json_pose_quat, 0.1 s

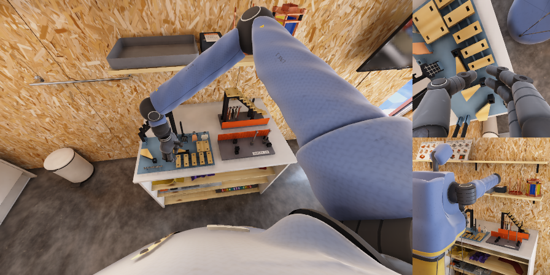R 598 105 116, 8 -5 -100, -87 47 -10, 17, tips 0 -21 176, 15 19 178, -15 19 178. Head -9 52. Camera 132 -14 836, 61 -9 -79, -15 -99 0
{"arm": {"position": [0.598, 0.105, 0.116], "rotation": [0.024, -0.511, 0.858, -0.042], "gripper": 0.017, "thumb": [0.000, -0.021, 0.176], "index": [0.015, 0.019, 0.178], "middle": [-0.015, 0.019, 0.178]}, "head": [-0.149, 0.900]}

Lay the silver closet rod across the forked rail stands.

{"arm": {"position": [0.592, 0.155, 0.103], "rotation": [0.035, -0.608, 0.792, -0.044], "gripper": 0.018, "middle": [-0.015, 0.020, 0.178]}, "head": [-0.148, 0.900]}
